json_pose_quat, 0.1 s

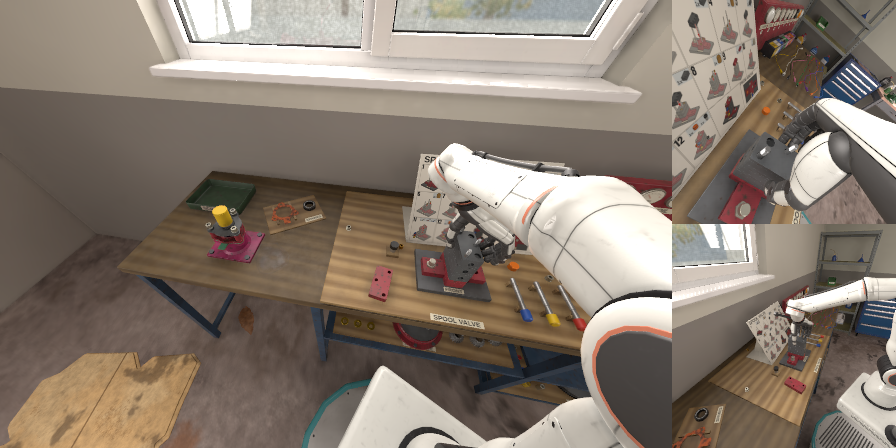R 555 121 172, 1 0 -100, 44 -90 1, 68, tips 21 22 177, 30 111 178, 6 111 178, -18 111 173, -39 114 155. Base. Camera 7 203 687, 56 40 -73, 58 -82 0
{"arm": {"position": [0.555, 0.121, 0.172], "rotation": [0.003, 0.974, 0.225, 0.007], "gripper": 0.068, "thumb": [0.021, 0.022, 0.177], "index": [0.030, 0.111, 0.178], "middle": [0.006, 0.111, 0.178], "ring": [-0.018, 0.111, 0.173], "little": [-0.039, 0.114, 0.155]}, "base": [0.000, 0.000, 0.000]}

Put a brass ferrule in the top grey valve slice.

{"arm": {"position": [0.555, 0.122, 0.193], "gripper": 0.067}}
